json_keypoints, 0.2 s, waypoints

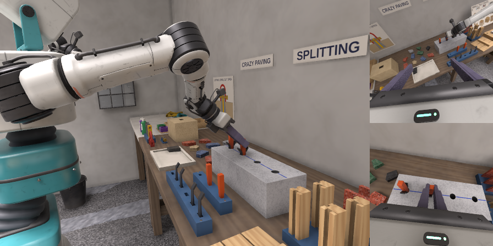R 683 -179 155, 68 -19 -71, -28 -96 0, 13. L 347 256 433, 69 -42 -59, -55 -83 -5, 128. Base. Camera 72 -738 399, 53 83 -19, 83 -55 -7
{"right": {"points": [601.2, -155.9, 240.3, 687.2, -163.2, 155.2, 677.8, -195.3, 155.1]}, "left": {"points": [264.4, 306.1, 503.5, 306.7, 194.1, 429.2, 388.2, 317.4, 437.0]}, "base": [0.0, 0.0, 0.000]}

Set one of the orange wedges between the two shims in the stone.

{"right": {"points": [601.3, -155.9, 239.3, 689.8, -154.1, 154.2, 675.2, -204.4, 154.0]}, "left": {"points": [264.6, 306.1, 503.5, 307.0, 194.1, 429.2, 388.5, 317.4, 437.0]}, "base": [0.1, 0.0, 0.000]}
